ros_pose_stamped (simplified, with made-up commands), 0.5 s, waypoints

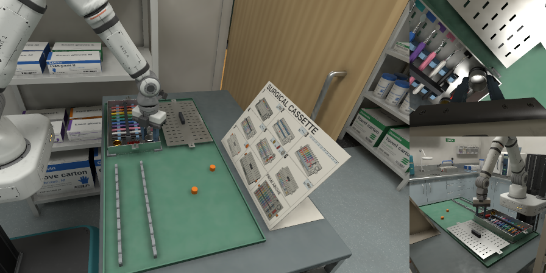R 512 48 43, 0 0 -100, 78 -62 0, 37. Base. Camera 436 -720 640, 29 75 -60, 95 -29 10
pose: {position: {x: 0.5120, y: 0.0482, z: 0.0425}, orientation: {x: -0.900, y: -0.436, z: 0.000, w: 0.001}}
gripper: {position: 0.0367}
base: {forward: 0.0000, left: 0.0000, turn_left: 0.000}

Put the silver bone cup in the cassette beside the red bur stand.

pose: {position: {x: 0.5125, y: 0.0483, z: 0.0334}, orientation: {x: -0.900, y: -0.436, z: 0.000, w: 0.002}}
gripper: {position: 0.0268}
